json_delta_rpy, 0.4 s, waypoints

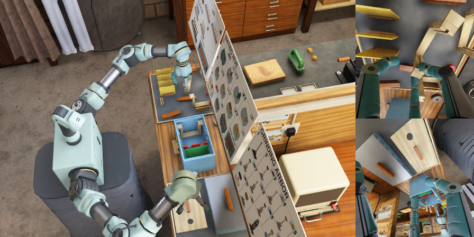R 484 -321 229, 13 34 -93, -50 84 23, 101, tips 0 -109 130, 29 16 146, -29 17 147. L 570 363 97, 0 0 -100, 81 59 0, 40, tips 0 17 146, 38 -22 147, -20 -11 148. Base. Camera 414 -936 1527, 5 60 -80, 98 -16 -7

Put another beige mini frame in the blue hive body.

{"right": {"position": {"x": -0.2, "y": 0.1, "z": 0.2}, "grip": 0.72, "thumb": {"thumb_x": 0.0, "thumb_y": -0.4, "thumb_z": 0.4}, "index": {"index_x": 0.2, "index_y": 0.2, "index_z": 0.0}, "middle": {"middle_x": 0.5, "middle_y": -0.2, "middle_z": -0.2}}, "left": {"position": {"x": -15.1, "y": -10.3, "z": 24.3}, "rotation": {"roll": 0.0, "pitch": 0.1, "yaw": -2.0}, "grip": 0.18, "thumb": {"thumb_x": 0.0, "thumb_y": -12.4, "thumb_z": -6.1}, "index": {"index_x": 0.2, "index_y": 0.1, "index_z": -0.1}, "middle": {"middle_x": 12.1, "middle_y": 17.2, "middle_z": -8.3}}}
